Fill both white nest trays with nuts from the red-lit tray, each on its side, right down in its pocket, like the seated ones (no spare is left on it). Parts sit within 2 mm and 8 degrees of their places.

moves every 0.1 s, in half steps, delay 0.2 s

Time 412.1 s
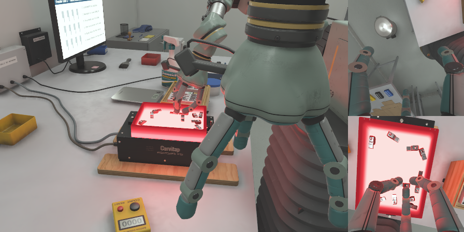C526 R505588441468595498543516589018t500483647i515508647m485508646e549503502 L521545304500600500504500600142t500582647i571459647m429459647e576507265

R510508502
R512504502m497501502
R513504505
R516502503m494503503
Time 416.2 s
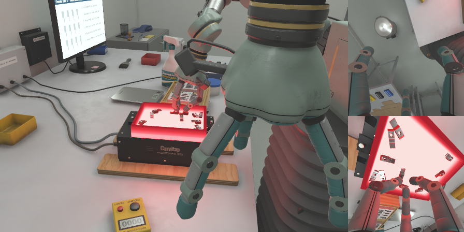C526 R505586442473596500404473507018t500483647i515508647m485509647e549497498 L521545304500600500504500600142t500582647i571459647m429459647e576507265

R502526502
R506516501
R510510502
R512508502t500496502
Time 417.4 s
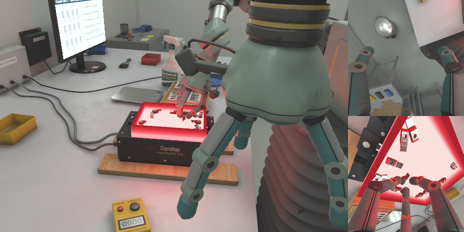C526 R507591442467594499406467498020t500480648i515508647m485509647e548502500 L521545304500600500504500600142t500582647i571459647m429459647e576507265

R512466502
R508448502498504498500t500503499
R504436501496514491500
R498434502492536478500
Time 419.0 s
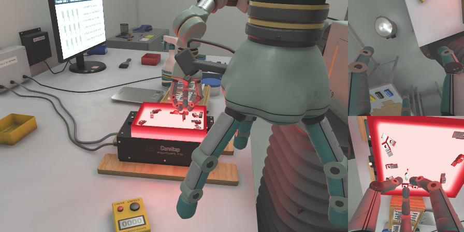C526 R509585442500600500415500553018t500483647i515508647m485509647e546502497 L521545304500600500505500600142t500582647i571459647m429459647e576507265

R500512500500498500500
R498524500
R500528500
R500524502
R502516502
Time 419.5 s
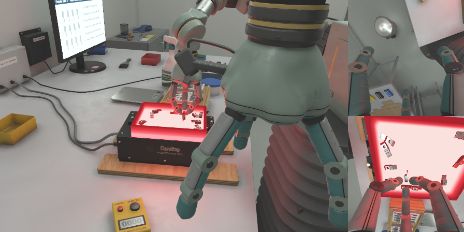C526 R508588442500600500415500552018t500483647i515508647m485509647e545503497 L521545304500600500504500600142t500582647i571459647m429459647e576507265

R502510502t500505500i496498500m504498500
Rt500506500i495497500m505497500
Rt500506500i495497500m505497500
Rt500506499i495497499m505497499
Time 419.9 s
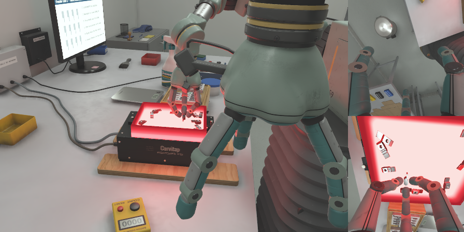C526 R508591442500600500415500552014t500486647i513508647m486508647e544505496 L521545304500600500505500600142t500582647i571459647m429459647e576507265

Rt500506499i495497499m505497499
Rt500506500i495497500m501499500
Rt500501499i498499499m502499499
Rt500504497i494496496m506496496
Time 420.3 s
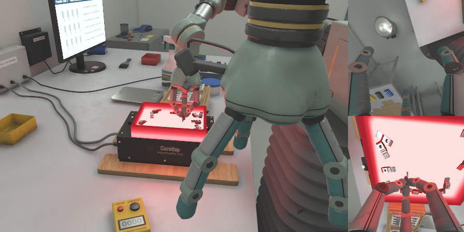C526 R508591442500600500415500552002t500493647i509505647m491505647e544505496 L521545304500600500505500600142t500582647i571459647m429459647e576507265

Rt500508495i489493492m511494493
Rt500509495m511494493
R504500501i488492492m512493493
Rt500508495i490493493m510494493
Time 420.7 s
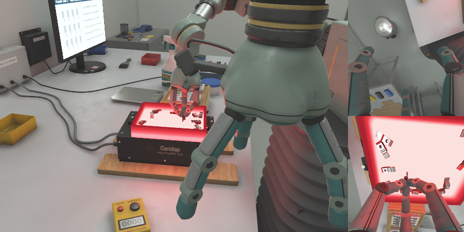C526 R508591442500600500415500552001t500493646i508505647m492505646e544505496 L521545304500600500504500600142t500582647i571459647m429459647e576507265

Rt500507496i492494494m509495495
Rt500508495i490493493m510494493
Rt500508496i491493494m510494494
Rt500509495i490492493m511494493
R502498502t500508496i491493494m510494494
R502492502t500509495i490492493m511494493
R502482502t500510494i489491492m512493492
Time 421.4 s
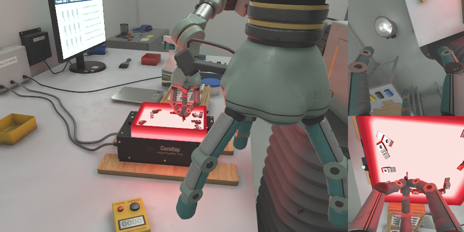C526 R508591442500600500415500552001t500492646i507506646m492505646e544505496 L521545304500600500504500600142t500582647i571459647m429459647e576507265

R502470502t500507497i492493495m509495495
R502462500
R504462501
R504468503t500508496
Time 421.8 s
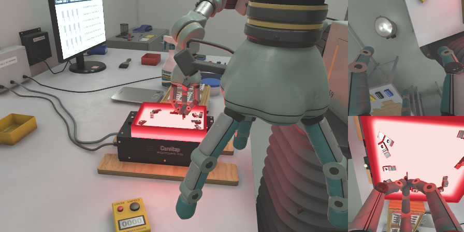C526 R508588442500600500415500552001t500492646i507506646m492504646e545504497 L521545304500600500504500600142t500582647i571459647m429459647e576507265

R502478502
R502486502
hold
hold
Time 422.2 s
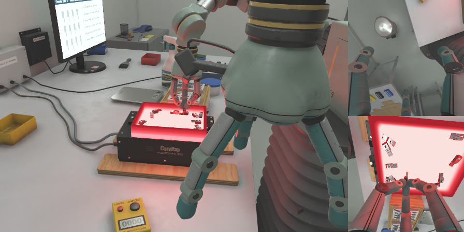C526 R508584442500600500415500552001t500492647i507506646m492504646e546501497 L521545304500600500504500600142t500582647i571459647m429459647e576507265

hold
hold
R502494509500516500500
R503492517500536500500e506494503
R502492529500564500500
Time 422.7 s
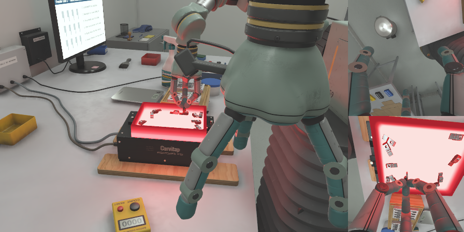C526 R508583442500600500415500552001t500492647i507506646m492504646e546501497 L521545304500600500504500600142t500582647i571459647m429459647e576507265

R503494539500584500500
R503496545500602500500
R503496549500612500500
R502498551500618500500t500509495i490492493m511494493
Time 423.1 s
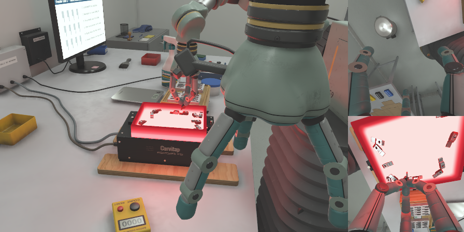C526 R508582446500600500438500579001t500492647i507506646m492504646e548500499 L521545304500600500504500600142t500582647i571459647m429459647e576507265

R500498553502620500500t500510494i489492492m512493492
R500500553502622500500t500511494i488491492m513493492
R502500553502622500500e517506526
R502500551502622500500e519504526
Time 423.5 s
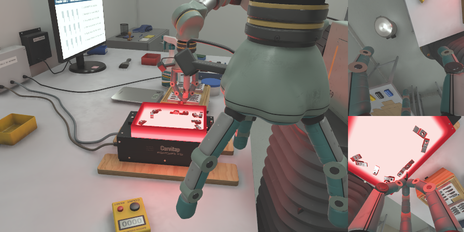C526 R508582454500600500499500600001t500492646i507506646m492504646e552501504 L521545304500600500505500600142t500582647i571459647m429459647e576507265

R502500551502622500500e519514530
R502502551502622500500e517528536
R502504551502622500500
R502504553502622502500
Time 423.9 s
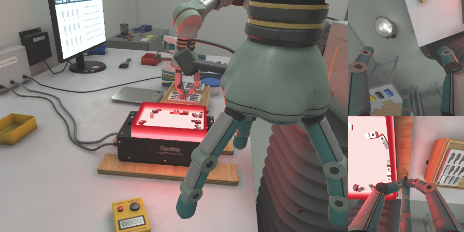C526 R508583463501600501563499578001t500492646i507506646m492504646e555502509 L521545304500600500504500600142t500582647i571459647m429459647e576507265

R502504553502622502500
R502504551502622502500
R502504551502622500500
R502504551502622500500
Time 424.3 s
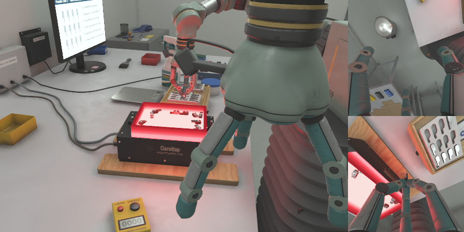C526 R508584471501600501598499520001t500492646i507506646m492504646e559506515 L521545305500600500504500600142t500582647i571459647m429459647e576507265

R502506551504622501500
R502506553504622501500e515512517
R502508551504622503500e515512517
R502508551504622503500e515514517
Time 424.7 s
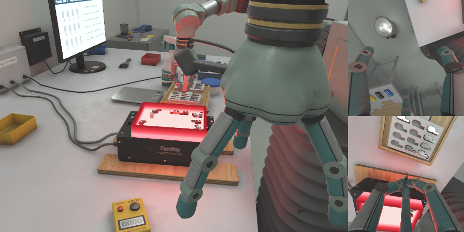C526 R508585479501600502589500454001t500492646i507506646m492504646e562509519 L521545305500600500504500600142t500582647i571459647m429459647e576507265

R502508551504622503500e513518517
R502510551502622502500e513520517
R502512551502622502500
R502516551504622503500
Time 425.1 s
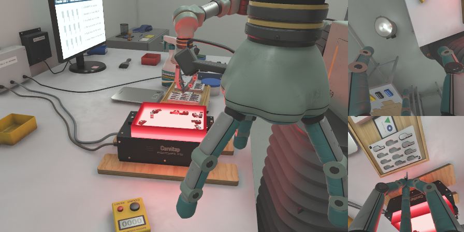C526 R508587488502600502539502408001t500492646i507506646m492504646e566512523 L521545305500600500504500600142t500582647i571459647m429459647e576507265

R502518551504620503500
R501520547504612503500
R502522541504598503500
R502524533502578502500
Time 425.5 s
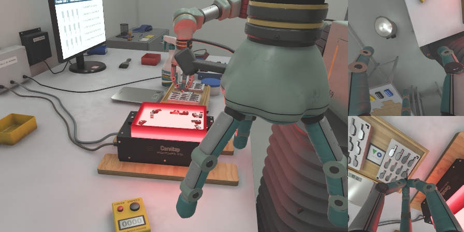C526 R508589496502600502472503404001t500492646i507506646m492504646e569515526 L521545305500600500504500600142t500582647i571459647m429459647e576507265

R501524525502558502500
R501520515502538502500
R502514509
R504508503500510500500
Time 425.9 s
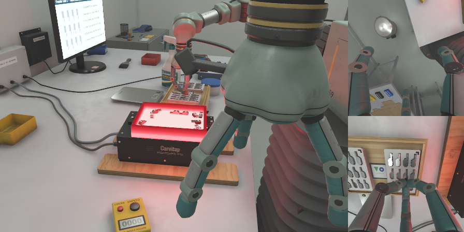C526 R508594501502600503435504425001t500492646i507506646m492504646e570519528 L521545305500600500504500600142t500582647i571459647m429459647e576507265

hold
hold
R502498500
hold
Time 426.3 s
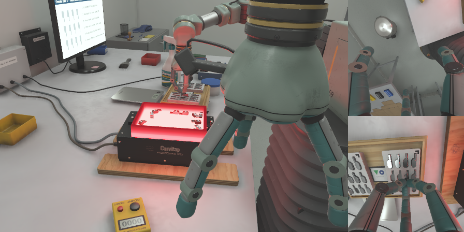C526 R508596502502600503430504429001t500492646i507506646m492504646e570521529 L521545305500600500504500600142t500582647i571459647m429459647e576507265

hold
R502502500500498500500
R502504498500496500500
R502508498
R502508498
R502508500
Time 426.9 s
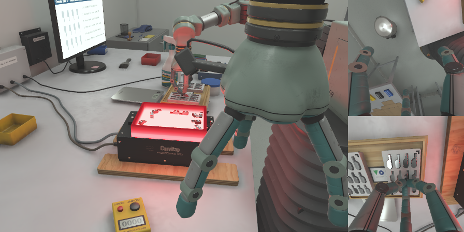C526 R508596502502600503430504428001t500492646i507506646m492504646e570521529 L521545305500600500504500600142t500582647i571459647m429459647e576507265

R502508500
R502506500
R502506500t500509495i490492493m511494493
Rt500510494i489492492m512493492
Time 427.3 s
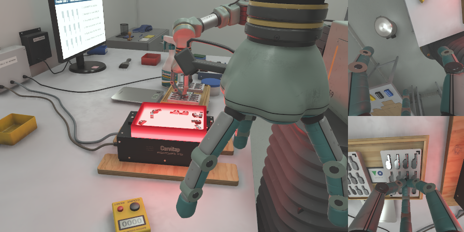C526 R508598502502600503431504428001t500492646i507506646m492504646e570522529 L521545305500600500504500600142t500582647i571459647m429459647e576507265

Rt500511494i488491491m513493492
hold
hold
hold
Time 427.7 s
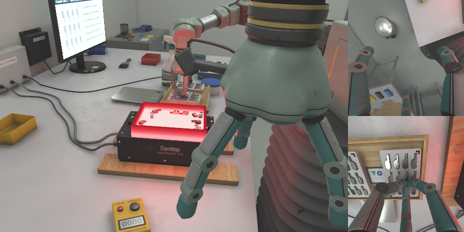C526 R508598502502600503431504428000t500493646i507507647m493504645e570522528 L521545304500600500504500600142t500582647i571459647m429459647e576507265

R504496501
R504490501e497488495
R504484501e499486496
R504482501t500506497i492493494m507495496
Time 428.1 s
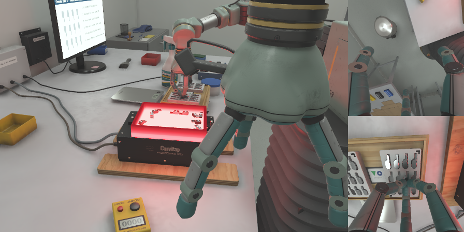C526 R508598502502600503431504428000t500493646i507507646m493504645e570522528 L521545305500600500504500600142t500582647i571459647m429459647e576507265

R504484501
R504488501
hold
hold
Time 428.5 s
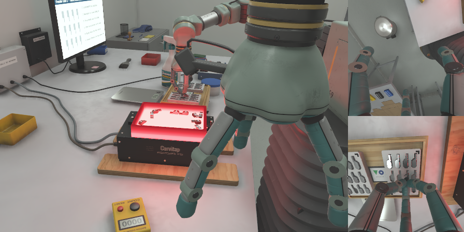C526 R508596502502600503431504428000t500493646i506506646m493503645e570520528 L521545305500600500505500600142t500582647i571459647m429459647e576507265

hold
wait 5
R500500500498492502500
R500500500493486503500
R500500500491482504500
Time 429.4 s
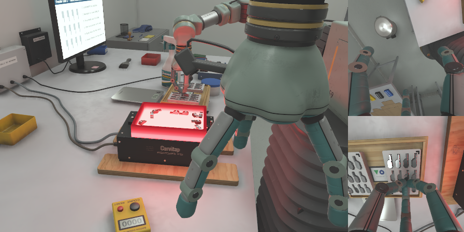C526 R508595502502600503431504428000t500493646i506506646m493503645e570520528 L521545305500600500505500600142t500582647i571459647m429459647e576507265

R502498502489484504500
R502500500491488502500
R502502500
R502506500
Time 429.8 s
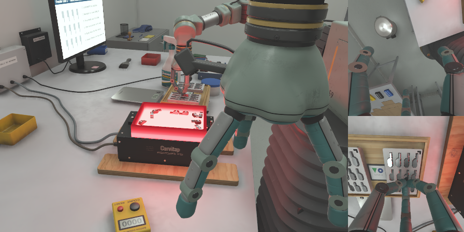C526 R508596502500600499437499422000t500493646i506506646m493503645e572521529 L521545305500600500505500600142t500582647i571459647m429459647e576507265

R502506500
R502508500
R502508498
R502506498
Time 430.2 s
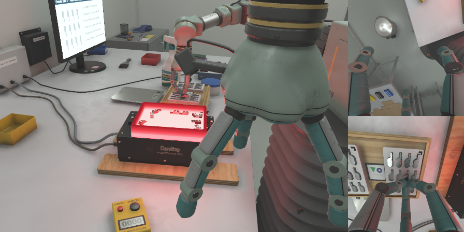C526 R508597502500600497439497421000t500493646i506506646m493503645e572522530 L521545305500600500504500600142t500582647i571459647m429459647e576507265

R502504498
hold
hold
R502498500
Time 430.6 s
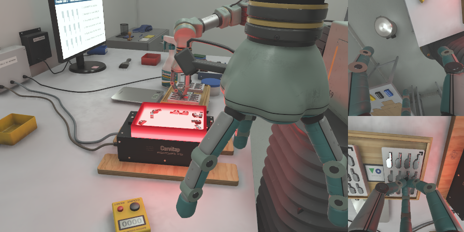C526 R508598502500600497439497421000t500493646i506506646m493503645e572522530 L521545305500600500504500600142t500582647i571459647m429459647e576507265

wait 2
Rt500506497i494494496m506497496
Rt500501499i498496498m502499499
Rt500495500i504500500m497502501
Rt500494500i506501500m495504501
Ri505502501
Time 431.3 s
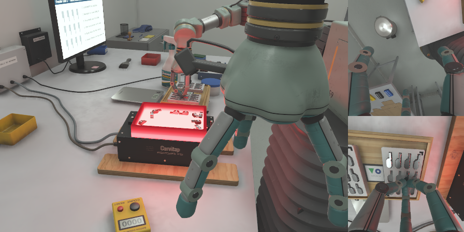C526 R508599502500600497439497421000t500492646i506506646m493503645e572523530 L521545305500600500504500600142t500582647i571459647m429459647e576507265

hold
R502496500t500496501i504502501m496502501
R502492500t500496500
R502484500t500497500m497501500
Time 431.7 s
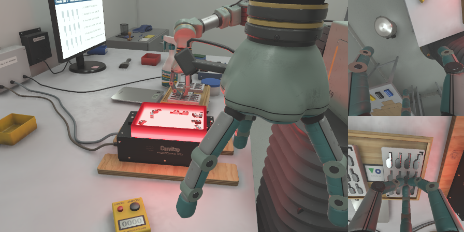C526 R508599502500600497439497421011t500487646i511507646m489507646e572523530 L521545305500600500504500600142t500582647i571459647m429459647e576507265

R502476498
R494470480502502500500t500494500i506503500m494503500
R479470449504506501500
R468476426504508501500
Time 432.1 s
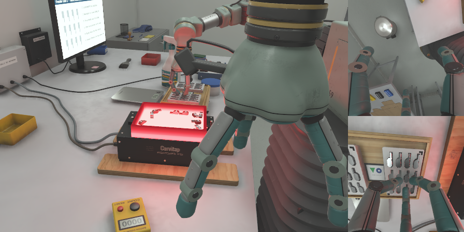C526 R508597502500600497439497421017t500483646i514508647m486508647e572522530 L521545305500600500504500600142t500582647i571459647m429459647e576507265

R466482424504510501500
R473486442504508501500m499501500
R485490462
R494492480
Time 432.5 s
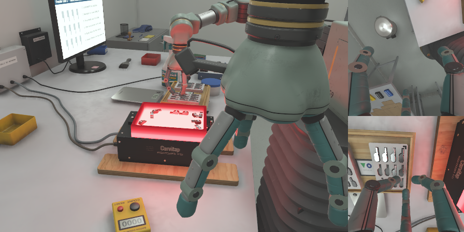C526 R504593493500600499436499423029t500477646i520511647m481511647e566519525 L521545305500600500504500600142t500582647i571459647m429459647e576507265

R500496492500502500500
R501496496
hold
hold
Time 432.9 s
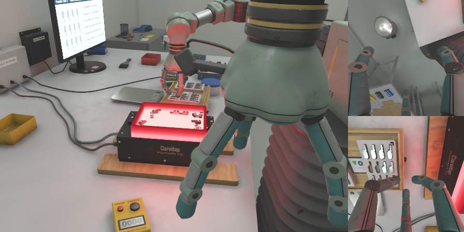C526 R501592488500600500435500424030t500477646i520511647m480512647e562518522 L521545305500600500505500600142t500582647i571459647m429459647e576507265

hold
hold
R500482488500490502500t500505500i495497500m505497500
R498466469501480504500
R492454437502460509500t500505500
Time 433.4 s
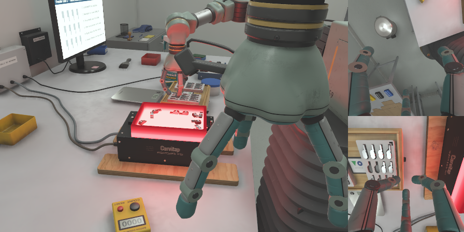C526 R501592488500600500434500425030t500477646i520511647m480512647e562518522 L521545305500600500504500600142t500582647i571459647m429459647e576507265

R488454406504442513500t500503499i495497498m505497498
R483458378507424518500t500501500i499499500m501499500e455464446
R482466362508412520500e446464432
R480472353512406521500
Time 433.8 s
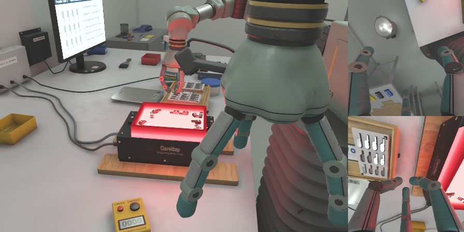C526 R499586478495600501454498411017t500483646i514508646m486508646e559515519 L521545305500600500504500600142t500582647i571459647m429459647e576507265

R480480353515406519500i500501500
R482486362515414517500
R485492379515424517500
R488498404511440514500
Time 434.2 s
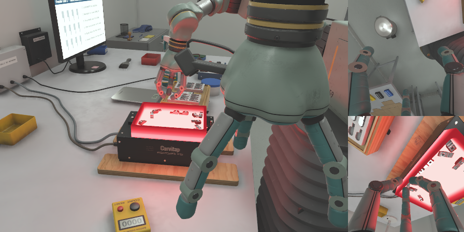C526 R495582454483599502503503400018t500483646i514508647m485508647e551509508 L521545304500600500504500600142t500582647i571459647m429459647e576507265

R491502429510454510500
R494504456507470507500
R499506475
hold
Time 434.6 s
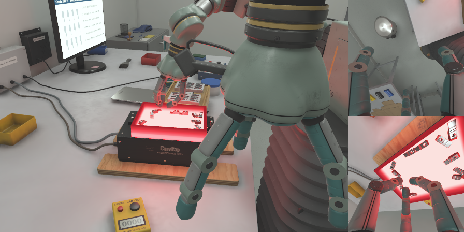C526 R492582439475597503536512407018t500483646i514509647m485508647e543506496 L521545304500600500505500600142t500582647i571459647m429459647e576507265

R502502498500498500500
R502498500
hold
hold
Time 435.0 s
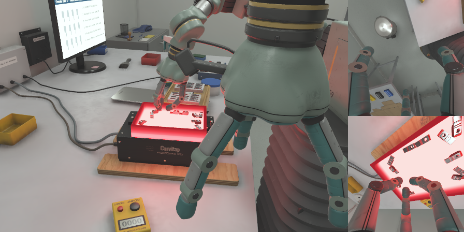C526 R492582436474597502540513409018t500483646i514509647m485508647e542507494 L521545304500600500505500600142t500582647i571459647m429459647e576507265

Rt500499500i501500500m499501500
Rt500486504i513507504m488507504
Rt500456505i534519505m467520505
Rt500429493i565538492m435538492
Rt500431482i565537482m435538482
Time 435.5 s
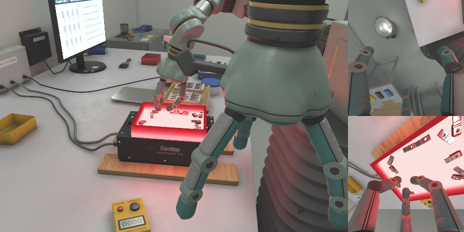C526 R492582436474597503540513409032t500475649i520512649m480512649e542507493 L521545304500600500504500600142t500582647i571459647m429459647e576507265

Rt500452479m452528478
Rt500475483i526515482m475514482
Rt500488491m489506490
hold
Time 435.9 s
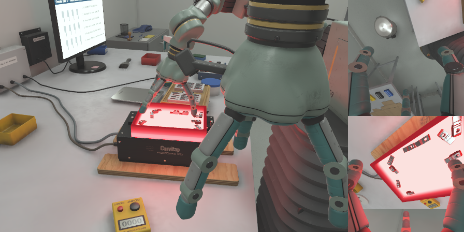C526 R492582436474597503540513409142t500400635i587550636m412551635e542507493 L521545304500600500504500600142t500582647i571459647m429459647e576507265

hold
Rt500498497
R504500503t500500499
R508504502
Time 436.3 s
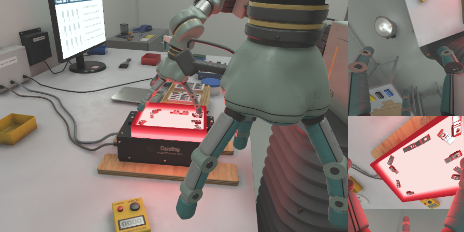C526 R491582436474597503540513409142t500391627i595555629m407554631e542507493 L521545304500600500504500600142t500582647i571459647m429459647e576507265

R512508502
R510516502
R508522502
R504524503
R504522503
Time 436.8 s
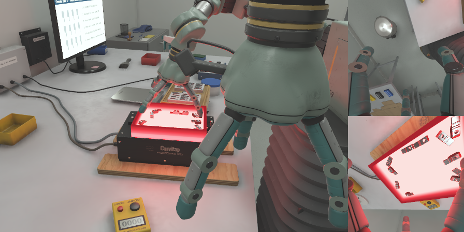C526 R493584436474597502540513409142t500391627i595555629m407554631e542507494 L521545304500600500504500600142t500582647i571459647m429459647e576507265

R502516502
R504512503
hold
hold
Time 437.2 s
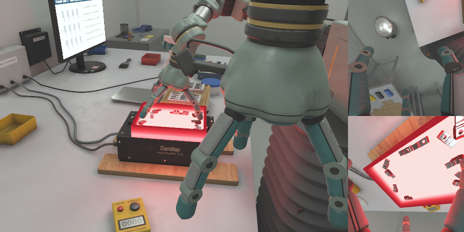C526 R493588436474597503540513409142t500391627i595555629m407554631e541510494 L521545304500600500504500600142t500582647i571459647m429459647e576507265

R500500502
R494500501
R485500503
R475498503
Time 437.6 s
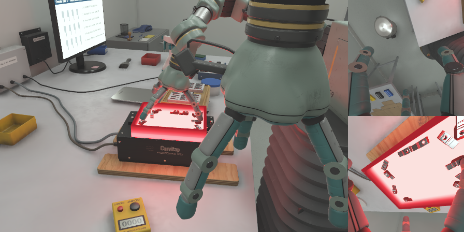C526 R493589436475597502540513409142t500391627i595555628m407554631e541510494 L521545304500600500504500600142t500582647i571459647m429459647e576507265

R469498504
R467498504e491502484
R477498504
R487496504i499499501
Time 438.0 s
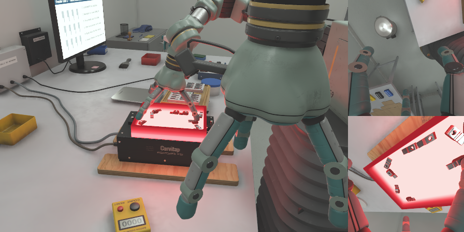C526 R489589437475597502540513409142t500391627i596556628m407554631e540511493 L521545304500600500504500600142t500582647i571459647m429459647e576507265

R497488504
R500478502
R502462502500498502500
R506444501500498500500
